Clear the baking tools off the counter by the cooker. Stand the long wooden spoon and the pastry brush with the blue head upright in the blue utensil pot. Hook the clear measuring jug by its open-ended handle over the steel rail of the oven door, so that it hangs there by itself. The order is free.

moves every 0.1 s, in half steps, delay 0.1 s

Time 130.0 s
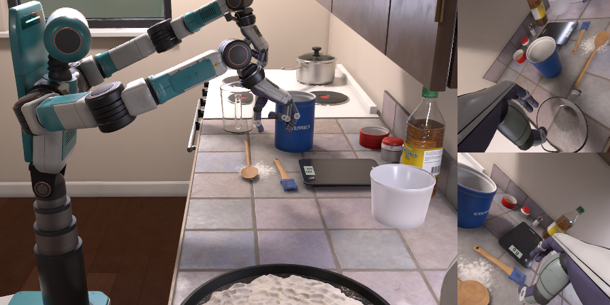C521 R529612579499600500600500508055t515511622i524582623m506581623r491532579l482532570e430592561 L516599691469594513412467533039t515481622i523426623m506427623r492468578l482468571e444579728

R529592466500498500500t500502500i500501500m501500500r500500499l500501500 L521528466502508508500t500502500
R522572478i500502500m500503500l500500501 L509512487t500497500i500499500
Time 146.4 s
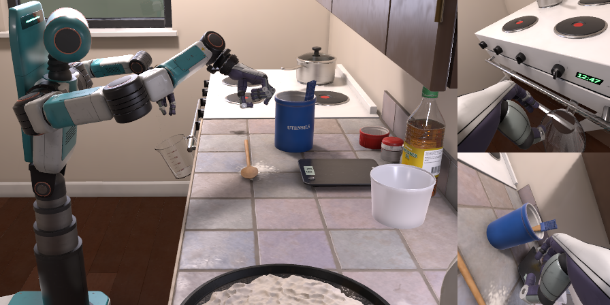C521 R520615623520591465596488524013t517525604i517570605m506536587r491531578l482532570e438591573 L439661771515590460449472419034t515477622i523428623m506428623r491468578l482468570e340625793

R474572459539520517500t500501500i500499500m500501500r499500500l500500501
R477578462537522518500t500502499i500498500m500501500r500500499l500500501e472540451
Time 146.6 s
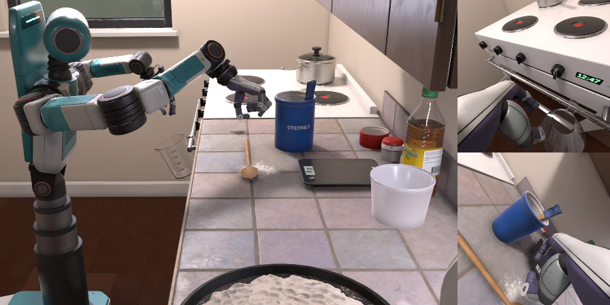C521 R517623619512597478599491515005t518530603i518564603m506535584r492531576l482532568e435596566 L439661771515590460449472419034t515477622i523428623m506428623r491468578l482468570e340625793

R480570470532520515500t500497502i499504503m500501502r500500502l500501502e474536459
R487554479525514510500t500498501m500500501l500501501
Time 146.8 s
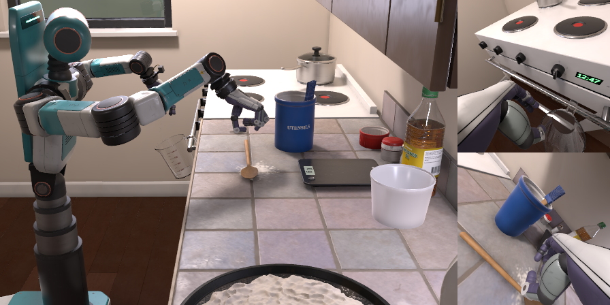C521 R514631616504599491600496506006t517529603i518566604m506536586r491531577l482532570e432601561 L439661771515590460449472419034t515477622i523428623m506428623r491468578l482468570e340625793

R493532487514508507500
R497512497m500500501
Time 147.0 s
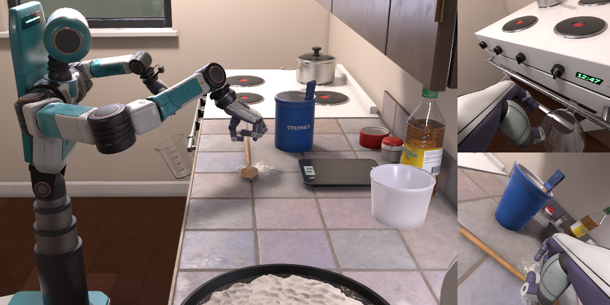C521 R513637614501600499600499501009t518528604i518567605m506536586r491531578l482532570e430604557 L439661771515590460449472419034t515477622i523428623m506428623r491468578l482468570e340625793

Ri500501500
R498500500500500500500
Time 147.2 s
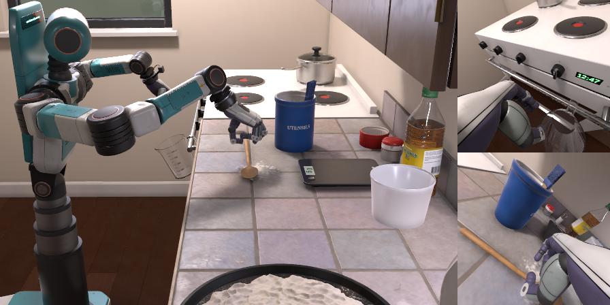C521 R513637614500600500600500500009t518527604i518568605m506536587r491531579l482533570e430605557 L439661771515590460449472419034t515477622i523428623m506428623r491468578l482468570e340625793

hold
R501516494
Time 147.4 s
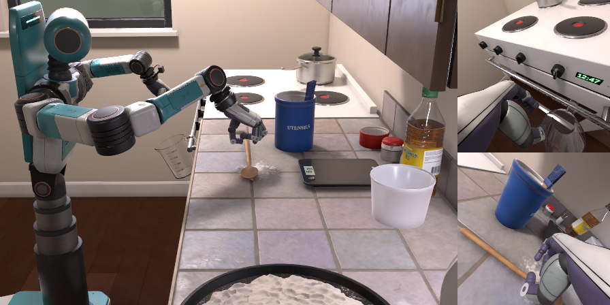C521 R513638614500600500600500500010t518527604i518568605m506536587r491531579l482533570e430605557 L439661771515590460449472419034t515477622i523428623m506428623r491468578l482468570e340625793

R501548485
R500564484
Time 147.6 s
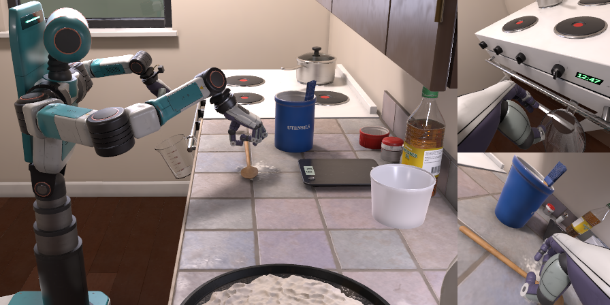C521 R513640613500600500600500500010t518527604i518568605m506536587r491531579l482533570e429606556 L439661771515590460449472419034t515477622i523428623m506428623r491468578l482468570e340625793

R500554490
R498536499
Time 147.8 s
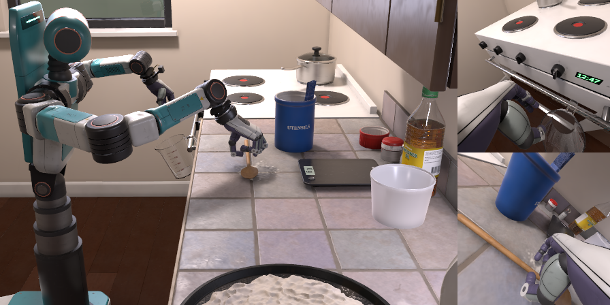C521 R513646611500600500600500500010t518527604i518568605m506536587r491531579l482533570e428610555 L439661771515590460449472419034t515477622i523428623m506428623r491468578l482468570e340625793

R498524500
R500514498
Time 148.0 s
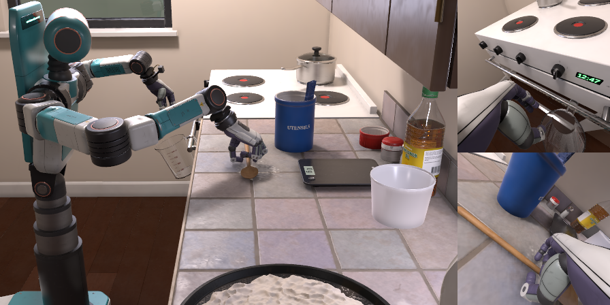C521 R513651611500600500600500500010t518527604i518568605m506536587r491531579l482533570e428612554 L439661771515590460449472419034t515477622i523428623m506428623r491468578l482468570e340625793

hold
hold
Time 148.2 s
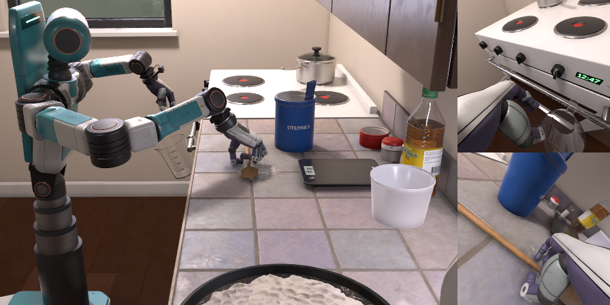C521 R513652611500600500600500500010t518527604i518568605m506536587r491531579l482533570e428612554 L439661771515590460449472419034t515477622i523428623m506428623r491468578l482468570e340625793

Rt500504500i500497500
Rt500505500i500496500
Ri500496500
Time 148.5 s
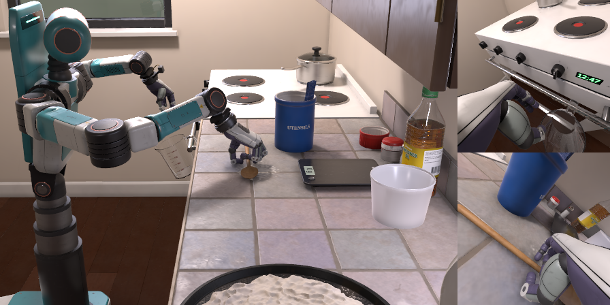C521 R513652611500600500600500500009t518528604i518567605m506536587r491531579l482533570e428612554 L439661771515590460449472419034t515477622i523428623m506428623r491468578l482468570e340625793

R498502500t500503500i500496500
Ri501496500
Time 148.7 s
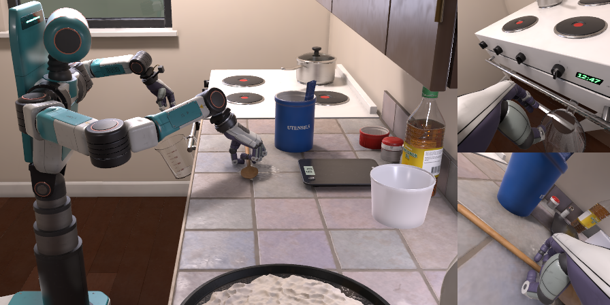C521 R513652611500600500600500500004t518531604i518564604m506536587r491531579l482533570e428612554 L439661771515590460449472419034t515477622i523428623m506428623r491468578l482468570e340625793

Rt500502500i501496500
Rt500502500i501496500
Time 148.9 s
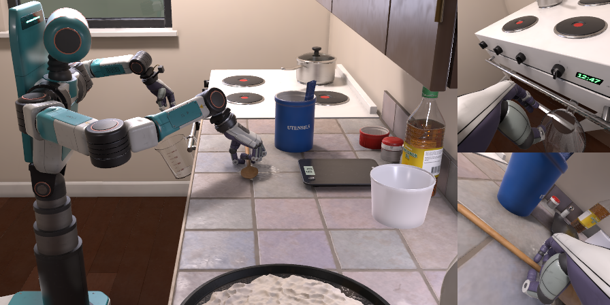C521 R513652611500600500600500500001t518533604i518562604m506536587r491531579l482533570e428612554 L439661771515590460449472419034t515477622i523428623m506428623r491468578l482468570e340625793

Rt500503500i500496500
Rt500503500i500496499
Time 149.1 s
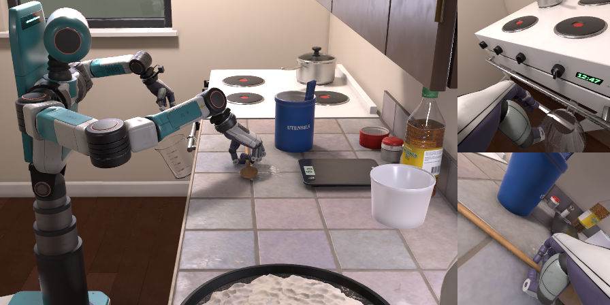C521 R513652611500600500600500500000t518534604i519560604m506536587r491531579l482533570e428612554 L439661771515590460449472419034t515477622i523428623m506428623r491468578l482468570e340625793

Rt500499500i500499500r500500499
Rt500502498i500498498m500499498r500500498l501500499
Rt501504497i501495497m500498496r500499496l501499496
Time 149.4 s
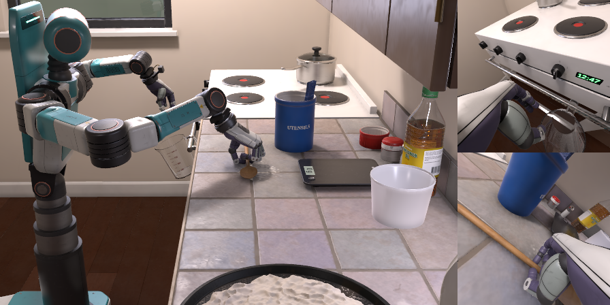C521 R513652611500600500600500500000t517535604i519558604m506536587r491531579l482533570e428612554 L439661771515590460449472419034t515477622i523428623m506428623r491468578l482468570e340625793

Rt501506497m500498496r500499496l502499496
Ri501494497m500498496r500499496l502499496
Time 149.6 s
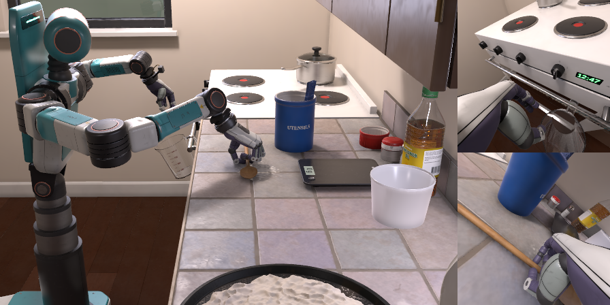C521 R513652611500600500600500500000t518536603i519558603m506535585r491531577l482532569e428613554 L439661771515590460449472419034t515477622i523428623m506428623r491468578l482468570e340625793

Rt500505498m500498496r500499496l502500496
Rm500498496r500499496l501499496
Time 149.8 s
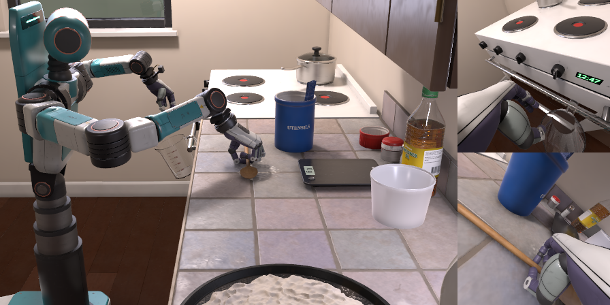C521 R513652611500600500600500500000t518536603i519558603m506534583r492530575l483531566e428613554 L439661771515590460449472419034t515477622i523428623m506428623r491468578l482468570e340625793

Rm500499496r500499496l501499496
R500496500t500505497m500499496r500499496l500499496
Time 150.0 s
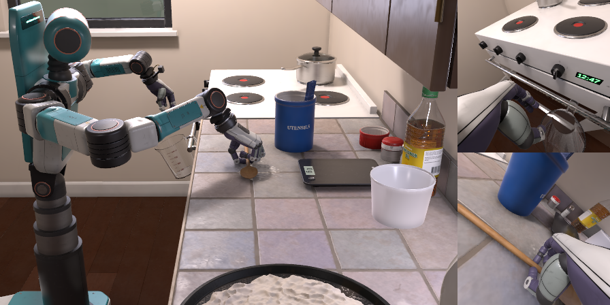C521 R513652611500600500600500500000t518537604i519558603m507533580r492530573l484531563e428613554 L439661771515590460449472419034t515477622i523428623m506428623r491468578l482468570e340625793

R500490500m500499496r500499496
R500478500i501493496m500499496r500499496l500500498e498486499
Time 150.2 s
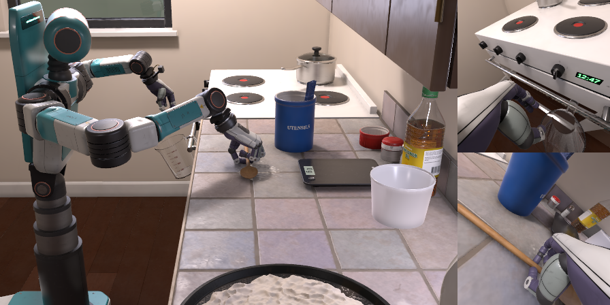C521 R513652611500600500600500500000t518537604i519558603m507533578r492529570l484530561e428612554 L439661771515590460449472419034t515477622i523428623m506428623r491468578l482468570e340625793

R500466500m500499496r500499496l500501498e498480499
R499446502495500497500e503474505
